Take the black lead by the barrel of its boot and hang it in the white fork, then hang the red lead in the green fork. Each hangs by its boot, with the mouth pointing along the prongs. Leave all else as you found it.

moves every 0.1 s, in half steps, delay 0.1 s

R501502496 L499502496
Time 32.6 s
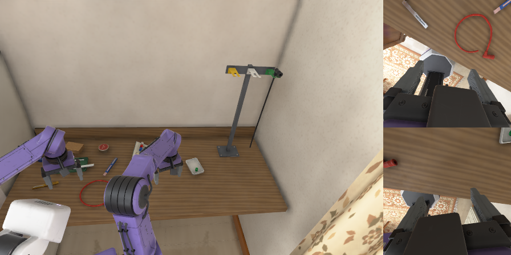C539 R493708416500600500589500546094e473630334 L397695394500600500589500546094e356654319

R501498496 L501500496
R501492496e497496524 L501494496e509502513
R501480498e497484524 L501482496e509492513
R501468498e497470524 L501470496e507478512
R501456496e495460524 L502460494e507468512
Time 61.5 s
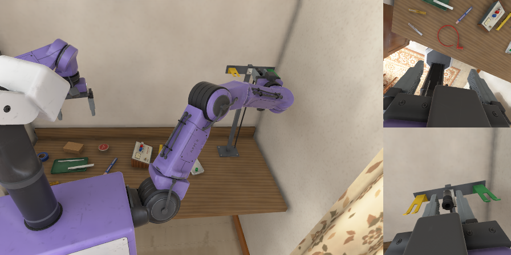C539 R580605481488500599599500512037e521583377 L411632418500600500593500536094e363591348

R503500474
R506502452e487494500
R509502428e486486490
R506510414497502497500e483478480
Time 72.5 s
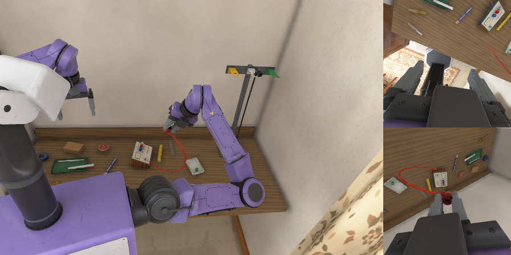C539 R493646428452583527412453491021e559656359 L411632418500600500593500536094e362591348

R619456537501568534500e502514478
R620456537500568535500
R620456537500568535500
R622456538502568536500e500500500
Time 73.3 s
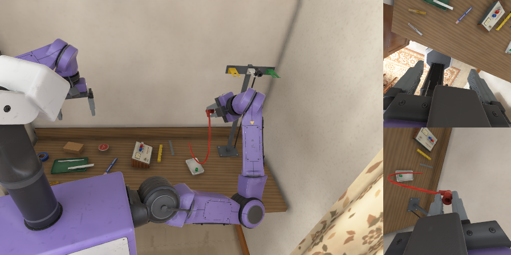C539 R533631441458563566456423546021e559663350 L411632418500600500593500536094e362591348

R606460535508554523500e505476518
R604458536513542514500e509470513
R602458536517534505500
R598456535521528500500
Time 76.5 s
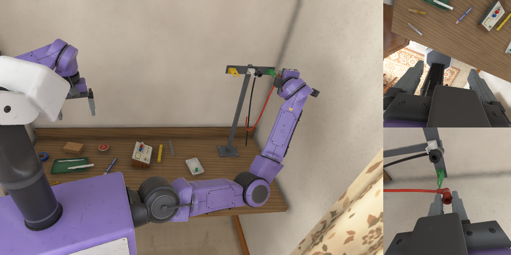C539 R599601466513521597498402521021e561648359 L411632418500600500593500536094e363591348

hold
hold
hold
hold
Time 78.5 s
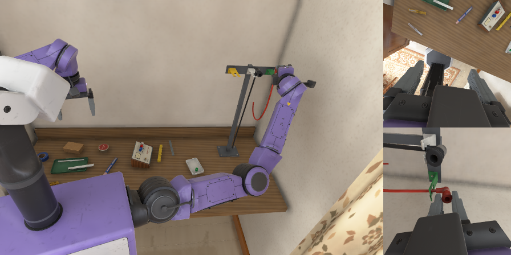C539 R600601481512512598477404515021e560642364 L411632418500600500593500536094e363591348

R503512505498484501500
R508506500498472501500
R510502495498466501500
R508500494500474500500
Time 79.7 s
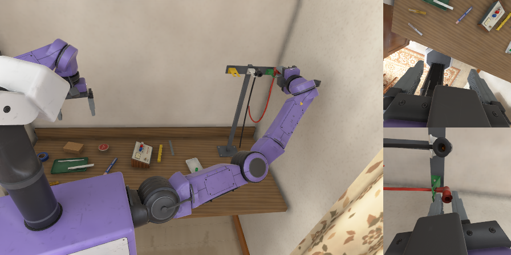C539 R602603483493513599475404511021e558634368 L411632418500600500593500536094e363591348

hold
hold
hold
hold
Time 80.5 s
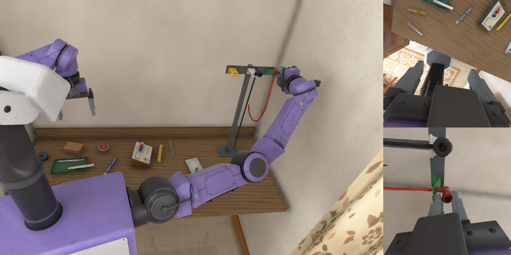C539 R602603483493513599475404511021e558634368 L411632418500600500593500536094e363591348

hold
hold
hold
hold
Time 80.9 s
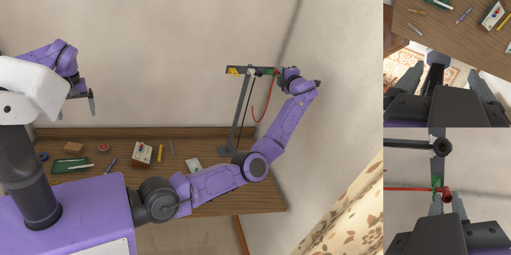C539 R602603483493513599475404511021e558634368 L411632418500600500593500536094e363591348

hold
hold
hold
hold
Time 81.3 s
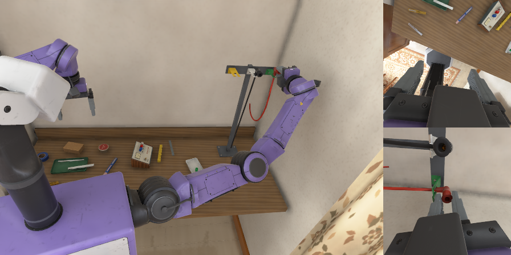C539 R602603483493513599475404511021e558634368 L411632418500600500593500536094e363591348

hold
hold
hold
hold
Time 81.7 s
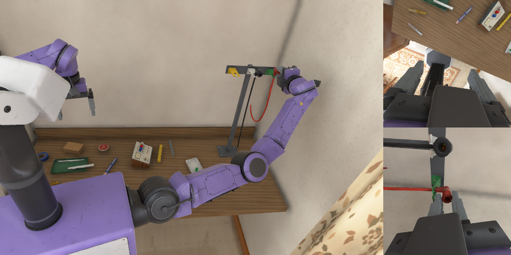C539 R602603483493513599475404511021e558634368 L411632418500600500593500536094e363591348

hold
hold
hold
hold
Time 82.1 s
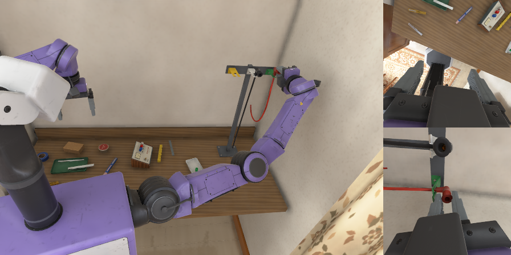C539 R602603483493513599475404511021e558634368 L411632418500600500593500536094e363591348

hold
hold
hold
hold
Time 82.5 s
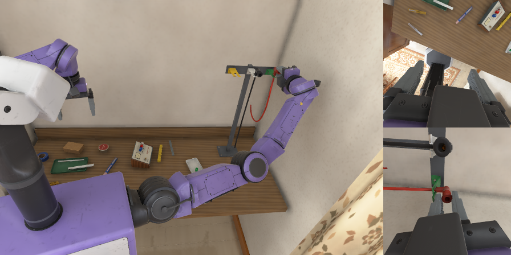C539 R602603483493513599475404511021e558634368 L411632418500600500593500536094e363591348

hold
R496500493500498500510
R496500493500498500508
hold
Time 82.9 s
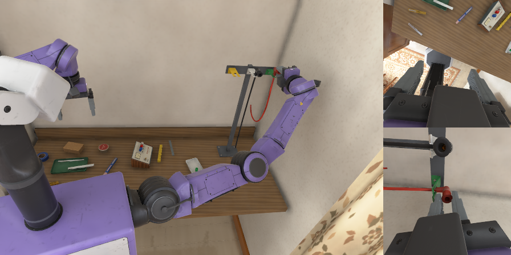C539 R602603483493513599475404511023e558634369 L411632418500600500593500536094e363591348

hold
hold
R499502489
R500500487
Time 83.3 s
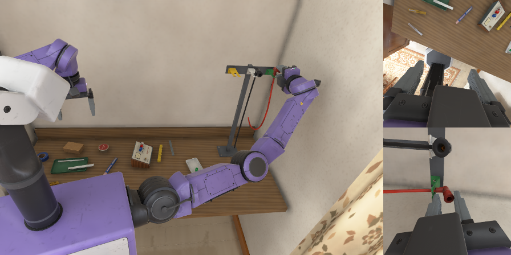C539 R602603483493513599475404511029e557633369 L411632418500600500593500536094e363591348

R500498479
R503496470
R504494457
R506494452500500500500
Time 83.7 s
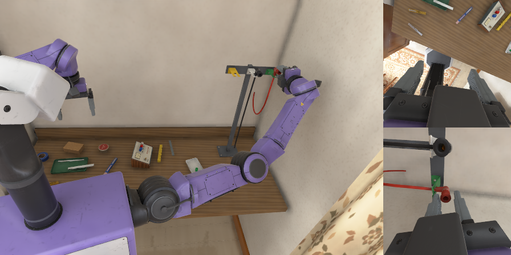C539 R602603481493513599475404511029e558635368 L411632418500600500593500536094e363591348

R504496443
R504498435
R504498422500500500500e508536473
R504498414500500500540
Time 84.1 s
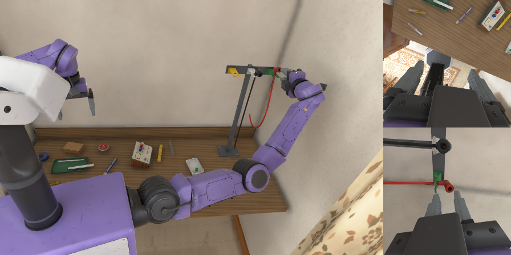C539 R604602473493513599475404511029e559641364 L411632418500600500593500536094e363591348

R502500415500500500540
R497500424500498500540
R494500442500498500524
R493500460
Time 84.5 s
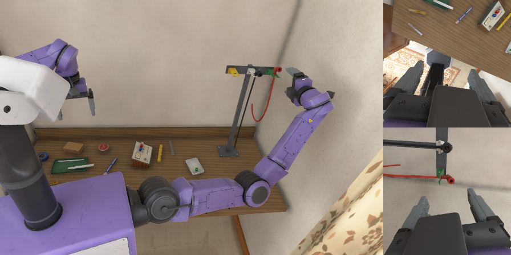C539 R604602459494513599475404511083e561649358 L412632418500600500593500536094e363591348

R496500478
R497500489
hold
hold
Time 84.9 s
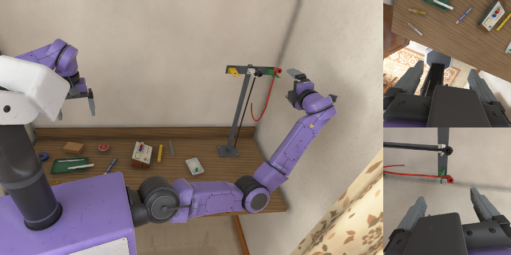C539 R603602454493513599475404511093e561651356 L411632418500600500593500536094e363591348

hold
hold
hold
hold
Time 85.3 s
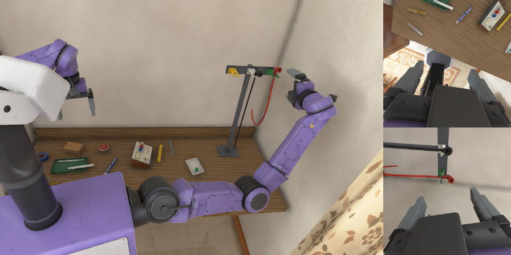C539 R603602454493513599475404511093e561651356 L411632418500600500593500536094e363591348

hold
hold
hold
hold
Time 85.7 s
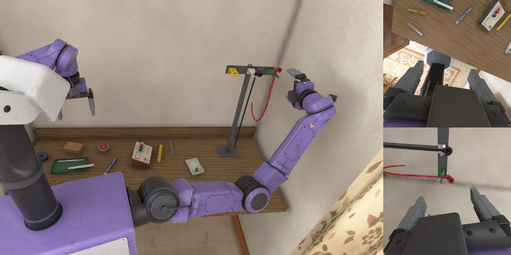C539 R603602454493513599475404511093e561651356 L411632418500600500593500536094e363591348

hold
hold
hold
hold
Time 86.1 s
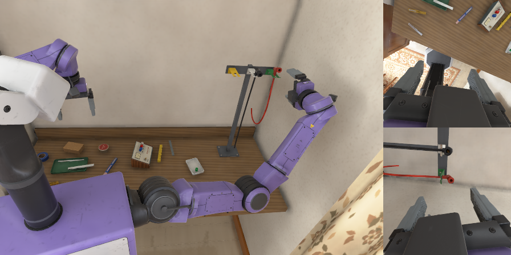C539 R603602454493513599475404511093e561651356 L411632418500600500593500536094e363591348

hold
hold
hold
hold
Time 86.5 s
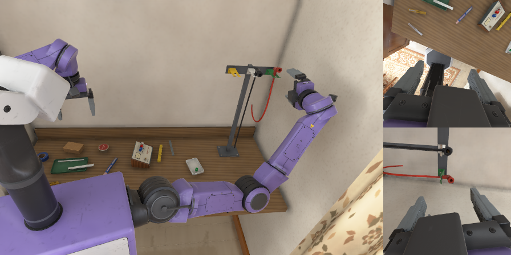C539 R603602454493513599475404511093e561651356 L411632418500600500593500536094e363591348

hold
hold
hold
hold
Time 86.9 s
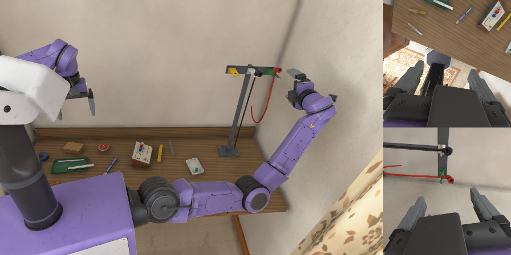C539 R603602454493513599475404511093e561651356 L411632418500600500593500536094e363591348

hold
hold
hold
hold
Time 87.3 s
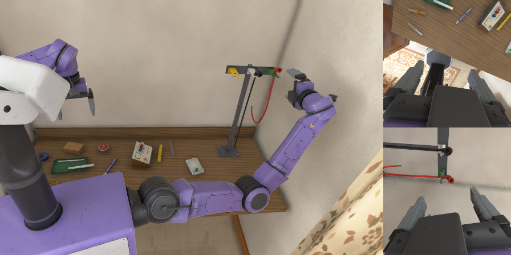C539 R603602454493513599475404511093e561651356 L411632418500600500593500536094e363591348

hold
hold
hold
hold
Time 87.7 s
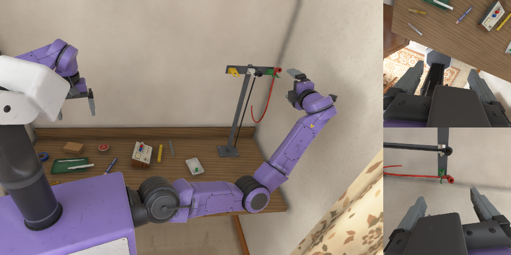C539 R603602454493513599475404511093e561651356 L411632418500600500593500536094e363591348

hold
hold
hold
hold
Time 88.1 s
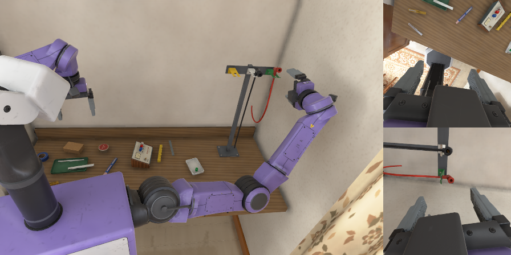C539 R603602454493513599475404511093e561651356 L411632418500600500593500536094e363591348

done
